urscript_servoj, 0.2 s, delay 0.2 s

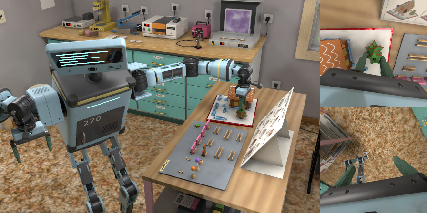R joints 33 114 16 127 123 -92 40, 328 -375 261, 0 0 -100, 0 -100 0, 110. L joints 128 89 -99 60 -91 92 -6, 354 760 100, 0 0 -100, 39 -92 -1, 37. Torso joints 404. Base. Camera 1457 -499 1012, -74 47 -49, 56 83 -4
servoj([0.5827, 1.9978, 0.2725, 2.2202, 2.1416, -1.6018, 0.6934]) # right
rq_move(0) # right
servoj([2.2352, 1.5492, -1.7294, 1.0437, -1.5905, 1.6044, -0.1054]) # left
rq_move(170) # left
set_torso([0.404])
set_base([0.000, 0.000, 0.0000])

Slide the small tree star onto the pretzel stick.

servoj([2.1864, 1.5468, -1.7536, 1.0360, -1.5542, 1.5404, -0.1111]) # left
rq_move(254) # left
